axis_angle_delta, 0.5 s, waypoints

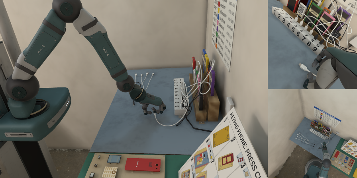R 532 190 16, -2 14 -99, 99 16 0, 12, tips 18 28 107, 18 66 108, 7 43 74. Base. Camera 611 -655 606, -17 87 -46, 99 13 -11

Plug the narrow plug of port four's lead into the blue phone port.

position: 0.3 0.4 -2.2; rotation: 0.18 -0.43 0.89 0.4; gripper: 1.2; thumb: 0.0 0.0 0.1; index: 0.0 0.0 0.0; middle: -0.1 0.0 0.0
base: 0.0 0.0 0.0
